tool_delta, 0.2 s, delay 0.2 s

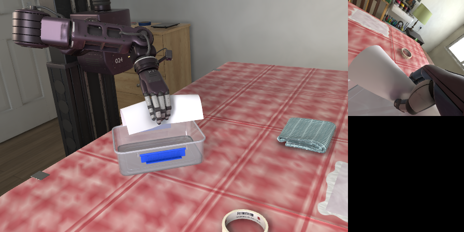R -50 330 802, 2 100 0, 37 -1 -93, 19, tips 16 23 105, 18 55 105, 3 55 105, -11 79 102, -23 78 91. Camera 462, -2 39 92, 100 6 0

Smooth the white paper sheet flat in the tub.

R485487500501498507499t500500500i500500500m500500500r500500500l500501499
